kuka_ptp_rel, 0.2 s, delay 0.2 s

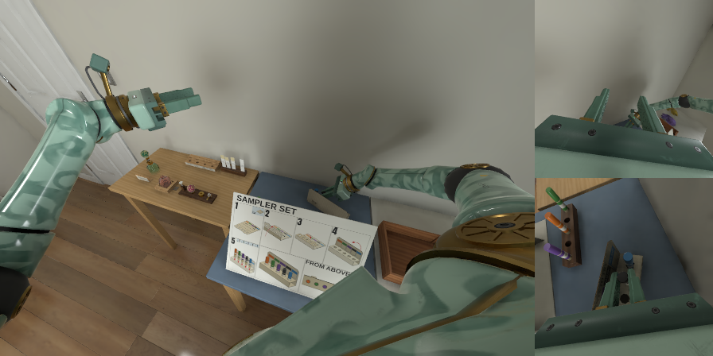R joints 38 69 -73 64 -47 38 -96, 444 -502 80, 50 38 -78, 60 -80 -1, 15. L joints 67 10 -42 71 132 -60 142, 566 -84 537, 7 -100 3, -100 -7 5, 50. Torso joints 437. Base. Head -28 45. Camera 108 -39 697, 62 -33 -71, -47 -88 0

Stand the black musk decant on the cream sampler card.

R: PTP_REL {A1 -0.44, A2 -0.81, A3 0.34, A4 -1.24, A5 0.39, A6 0.31, A7 -1.04}
R: GRIP(9.0)
L: PTP_REL {A1 -0.01, A2 0.03, A3 -0.01, A4 0.08, A5 -0.03, A6 0.04, A7 0.03}
